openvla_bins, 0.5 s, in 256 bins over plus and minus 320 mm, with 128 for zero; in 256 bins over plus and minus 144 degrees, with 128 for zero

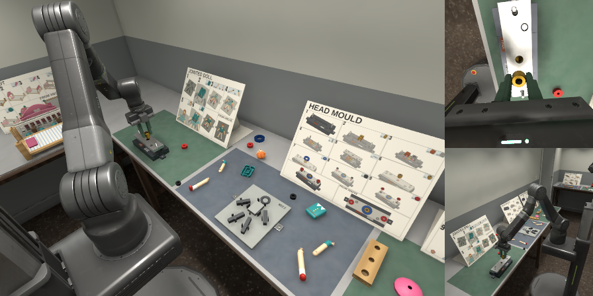R -351 -69 1117, 11 79 60, 73 -48 49, 25. Base. Camera 687, -11 -79 -60

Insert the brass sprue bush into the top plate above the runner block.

123 128 137 128 128 128 0 128 128 128
